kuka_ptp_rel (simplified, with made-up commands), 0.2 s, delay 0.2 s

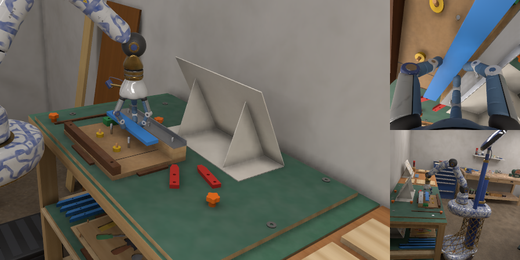R joints -11 28 -31 109 18 48 -29, 479 -109 92, 0 -1 -100, 100 -2 0, 39, tips 0 -35 147, 18 16 143, -18 16 144. Torso joints 531. Base. Camera -131 -1149 593, 59 70 -39, 78 -62 8

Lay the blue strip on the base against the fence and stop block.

PTP_REL {A1 -0.22, A2 0.82, A3 0.08, A4 -0.21, A5 -0.27, A6 -0.06, A7 0.53}
GRIP(24.2)
